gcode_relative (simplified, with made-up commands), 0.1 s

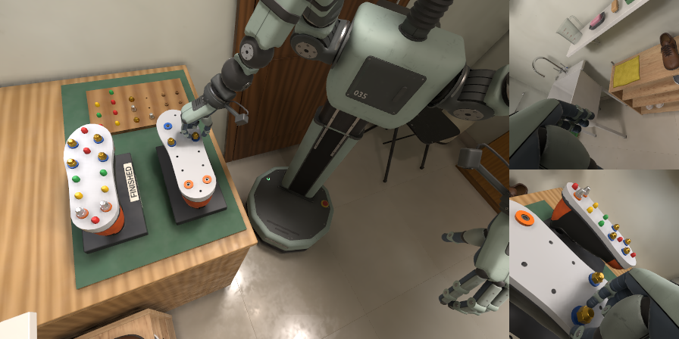R 379 -390 192, 0 0 -100, 59 -81 0, 15, tips 12 20 104, 13 59 105, 5 37 62, -8 34 55. L 545 137 379, 0 0 -100, -100 0 0, 81, tips 13 10 103, 18 -89 104, 3 -89 105, -11 -90 102. Base. Camera 750 -158 737, -53 -8 -84, -38 91 15

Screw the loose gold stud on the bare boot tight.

T1 G91 G1 X-0.1 Y-0.2 Z-0.5 A-0.1 B0.0 C8.9 S15.0
T2 G91 G1 X-0.1 Y-0.4 Z0.1
